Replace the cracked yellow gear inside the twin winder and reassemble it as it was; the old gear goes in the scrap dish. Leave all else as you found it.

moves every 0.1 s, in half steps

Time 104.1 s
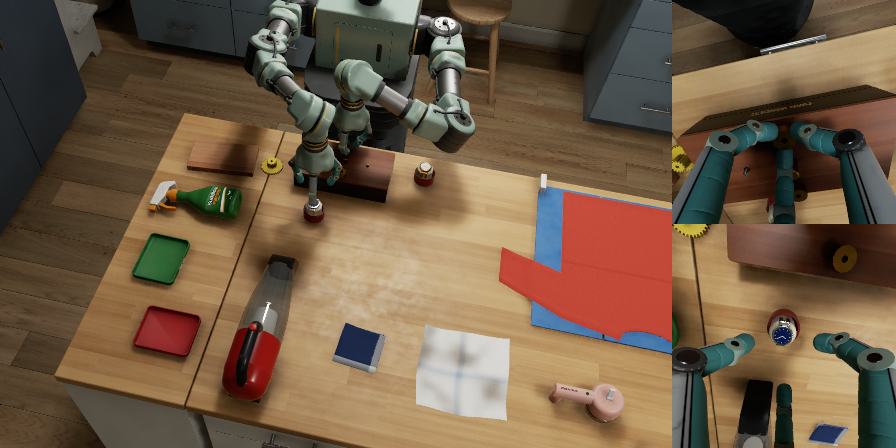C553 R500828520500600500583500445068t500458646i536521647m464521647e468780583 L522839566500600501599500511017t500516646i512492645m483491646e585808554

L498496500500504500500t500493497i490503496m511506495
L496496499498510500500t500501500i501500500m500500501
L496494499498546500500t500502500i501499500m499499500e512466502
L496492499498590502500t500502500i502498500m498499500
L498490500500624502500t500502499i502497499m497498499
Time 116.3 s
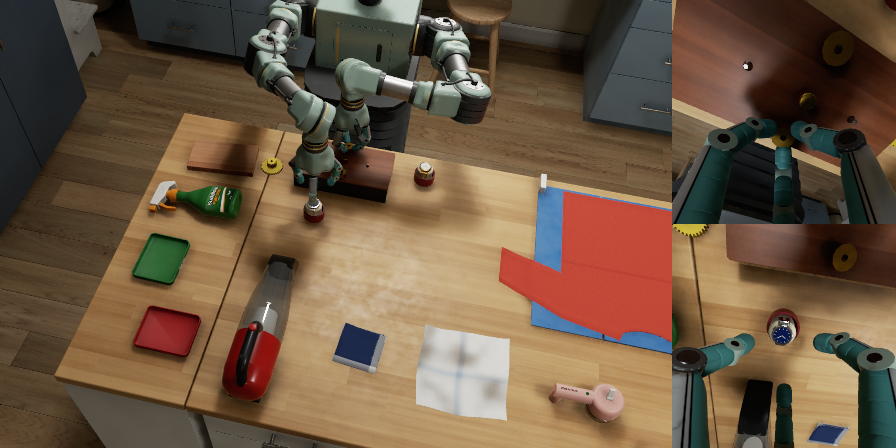C553 R500829520500600500583500445068t500458646i536521647m464521647e468780583 L522839566499600500438499421018t500517646i515493647m485491646e591787557

L499498506502358500500
L499496506502358500500
L499496504502358500500
L497498505500358500500e488536492
L497496505500358500500
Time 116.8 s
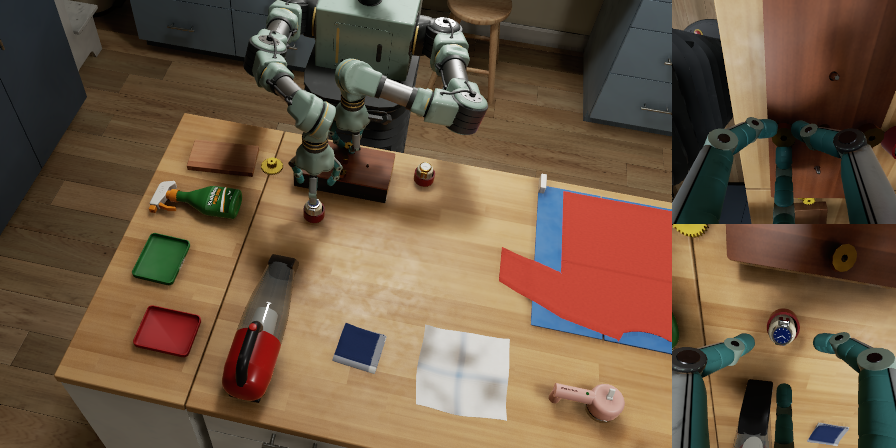C553 R500828520500600500583500445068t500458646i536521647m464521647e468780583 L522839566500600500543500410018t500517646i515493646m485491646e590793556

L497496505500358500500
L497498505500356500500
L497498505500356500500
L497496505500366500500e483542495
L497496505500408500500
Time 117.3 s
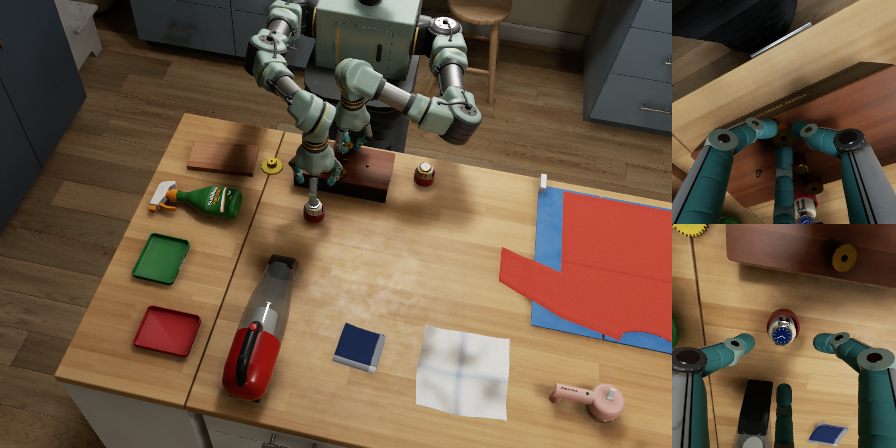C553 R500828520500600500583500445068t500458646i536521647m464521647e468780583 L522839566500600500600500495018t500517646i515493646m484492646e587801554

L497498505500454500500
hold
hold
hold
L497496505500504500500t500492497i489505495m508505496
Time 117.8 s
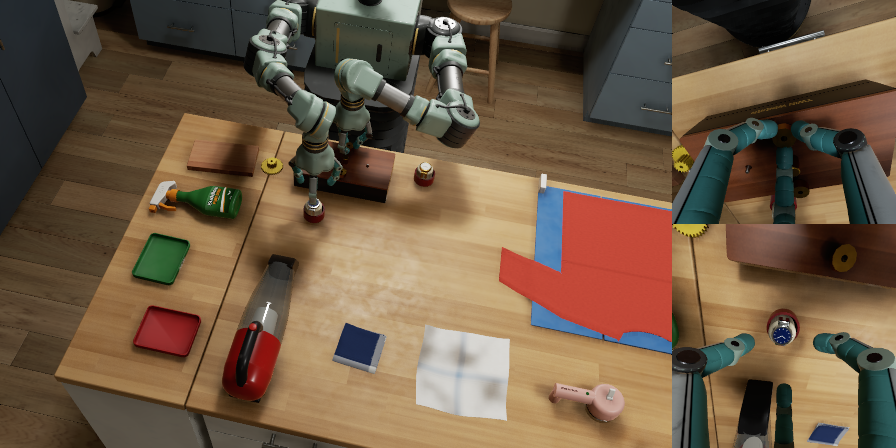C553 R500828520500600500583500445068t500458646i536521647m464521647e468780583 L522839566500600500600500507018t500517646i515492646m484492646e586804554

L497496505500514500500t500501500i500501500m501500500
L496494503500552500500t500501500i501499500m499499500
L498492502500594500500t500502500i503499500m498499500
L498492502500624500500t500503499i503498499m498498499
L500494502500632500500t500504500i506497500m496497500
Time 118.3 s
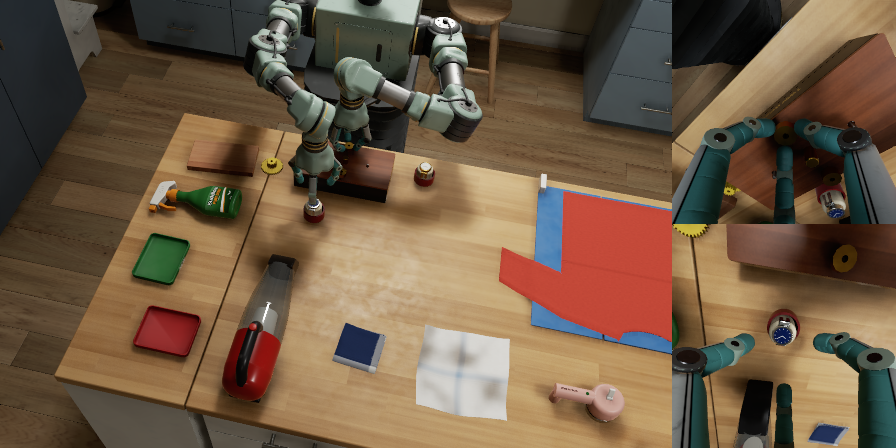C553 R500828520500600500583500445068t500458646i536521647m464521647e468780583 L522838566500600500587500451026t500522647i518491646m481490646e587799554

L500496502500632500500t500504499i504497500m498498500
L500498502500632500500t500503500
L498498502500634500500t500501500
L498498502500634500500m499499500
L500496502500632500500
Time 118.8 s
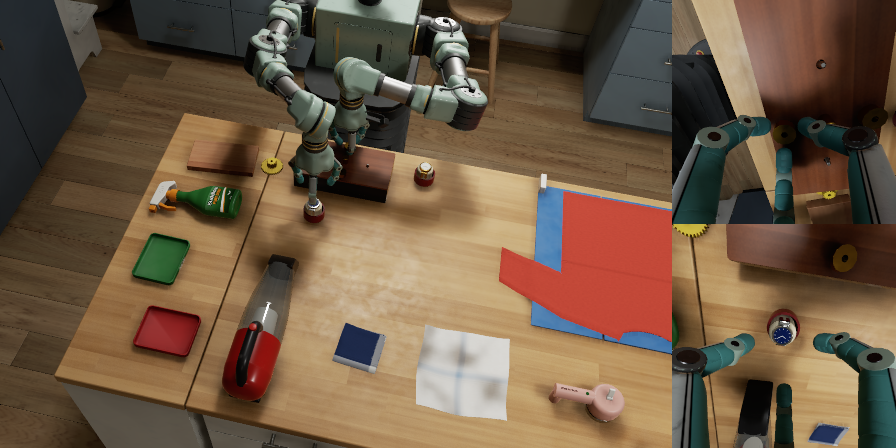C553 R500828520500600500583500445068t500458646i536521647m464521647e468780583 L522838566500600500502500400032t500525647i521488647m479488646e589791556

L500496502500632502500e507480505
L501498504500632502500
L501498504500634500500
L500498502498634500500
L500496502498634500500
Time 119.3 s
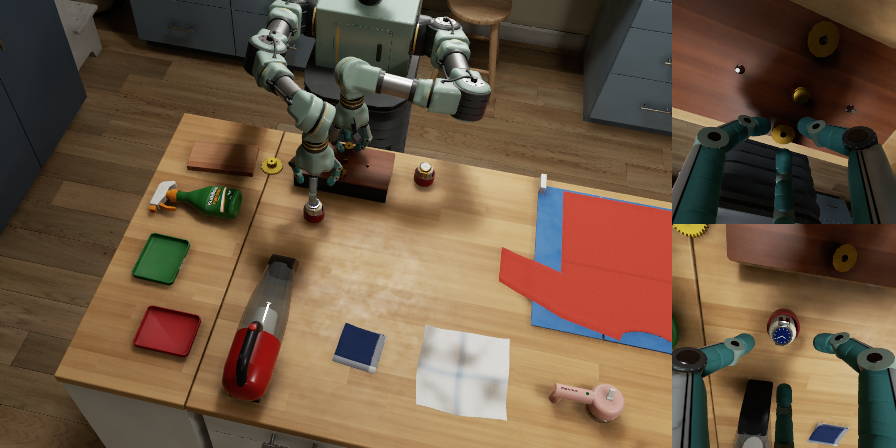C553 R500829520500600500583500445068t500458646i536521647m464521647e468780583 L522838566500600500415500447033t500524647i521488647m479488646e591785558

L498498502500632500500
L500498502500632500500
L498498502500632500500e501490504
L500496502500634500500
L501498504500634500500
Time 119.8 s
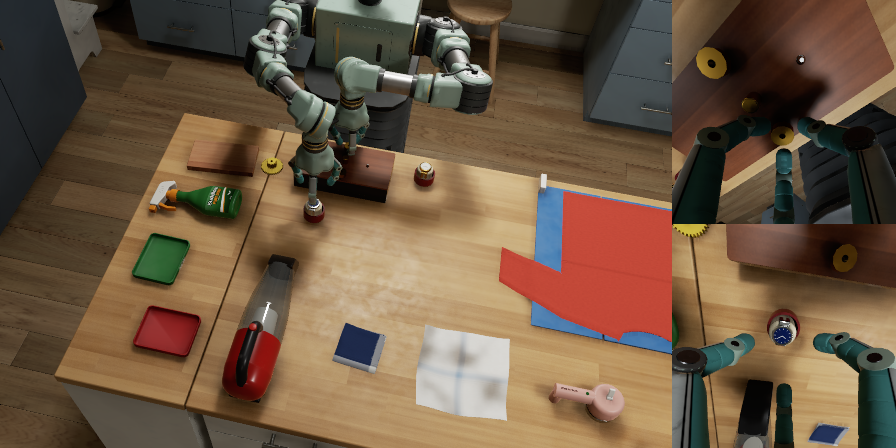C553 R500829520500600500583500445068t500458646i536521647m464521647e468780583 L522838566500600500411500546033t500524647i521488647m478488646e591781559

L500498502500634500500
L500498502500632500500
L500496502500632500500
L498498502500632500500
L498498502500634500500
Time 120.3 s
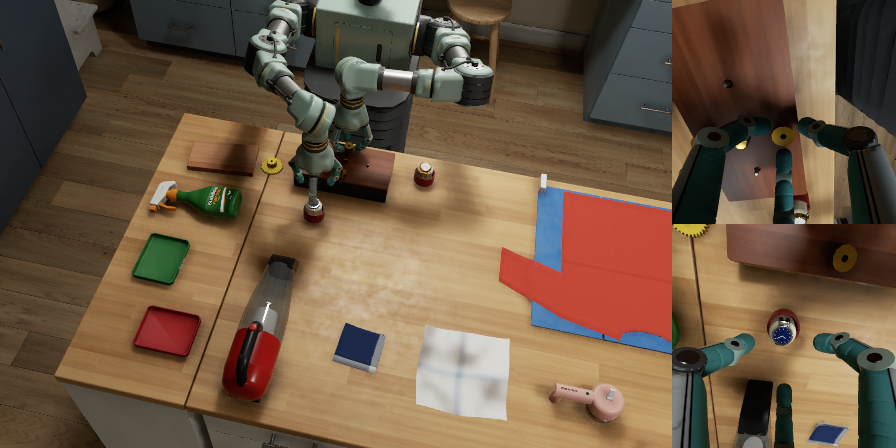C553 R500828520500600500583500445068t500458646i536521647m464521647e468780583 L522838566500600500495500600033t500524647i521488647m478488646e592777561

L498502502500634500500
L501502504500626500500
L501502504500588500500
hold
hold
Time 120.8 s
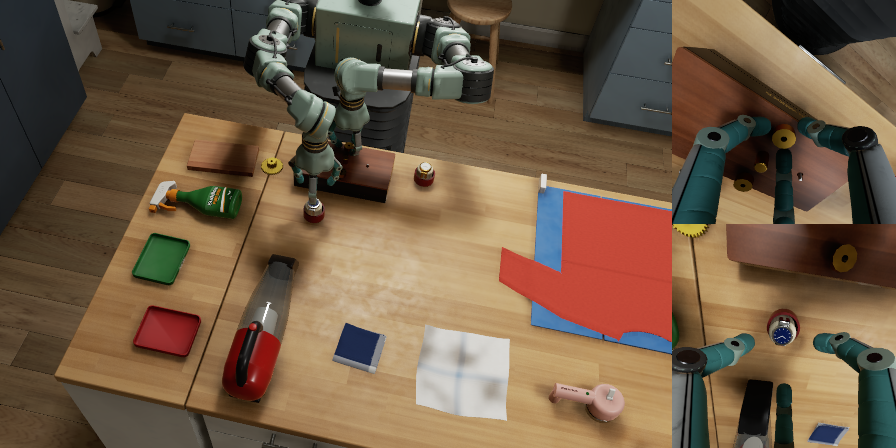C553 R500828520500600500583500445068t500458646i536521647m464521647e468780583 L522839566500600500560500580033t500524647i521488647m478488646e592775562

hold
hold
L498498502500496500500t500495500i496502500m503502500
L498498502500494500500
L500498502500492500500t500495500i496502500m503502500
L500498502500492500500t500495500i495502500m504502500
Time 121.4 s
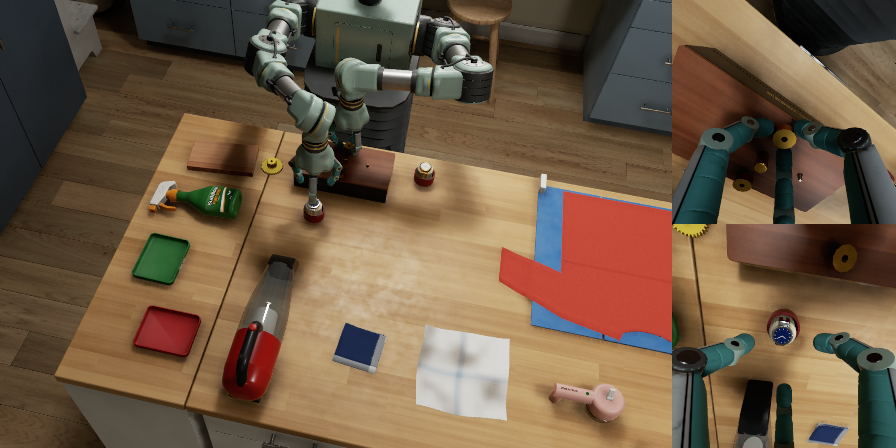C553 R500828520500600500583500445068t500458646i536521647m464521647e468780583 L522839566500600500558500582025t500520647i518490647m481489646e591775561

L500498502500492500500t500495500i496502500
L498498502500484500500t500501500i495503500m504502500
L498498502498446500500t500498499i498501499m501501499
L498498502498400500500t500492496i492505495m508505496
L500498502500370500500t500486494i485507491m514509492e501520492
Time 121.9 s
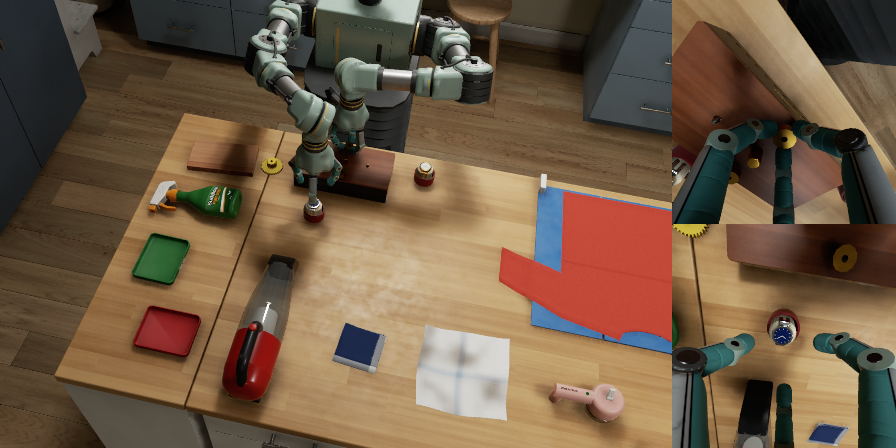C553 R500828520500600500583500445068t500458646i536521647m464521647e468780583 L522839566500600500530500595020t500517646i515493647m483489646e591776561

L500498502500360500500t500484493i481509489m518512489
L502496502500358500500t500486493m518513489
L502496502500356500500i481508489
L503496504500356500500i481507489
L503496504500356500500e498526490
